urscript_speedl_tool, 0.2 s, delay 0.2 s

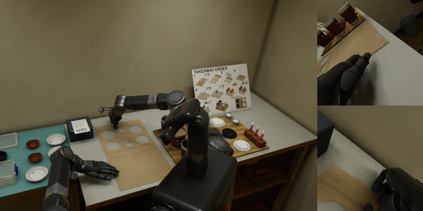R -190 936 1295, 3 100 -6, -41 7 91, 15, tips 17 28 105, 17 72 107, 6 44 66, -10 41 59, -21 41 54. L -211 955 879, 10 99 3, -90 11 -41, 30, tips 56 -104 75, 26 -143 96, 4 -153 102, -18 -145 97, -40 -123 85. Base. Camera 933, 4 51 86, 100 -7 0

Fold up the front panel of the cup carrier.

speedl(in_tool([-0.003, 0.002, -0.011, 0.00, 0.00, 0.00]), a=5) # right
rq_move(219) # right
set_thumb([0.000, 0.000, 0.000]) # right
set_index([0.000, 0.000, 0.000]) # right
set_middle([0.000, 0.000, 0.000]) # right
set_ring([0.000, 0.000, 0.000]) # right
set_little([0.000, 0.000, 0.000]) # right
speedl(in_tool([0.000, 0.000, 0.000, 0.00, 0.00, 0.00]), a=5) # left
rq_move(217) # left
set_thumb([0.000, 0.000, 0.000]) # left
set_index([0.000, 0.000, 0.000]) # left
set_middle([0.000, 0.000, 0.000]) # left
set_ring([0.000, 0.000, 0.000]) # left
set_little([0.000, 0.000, 0.000]) # left
set_base([0.000, 0.000, 0.00])
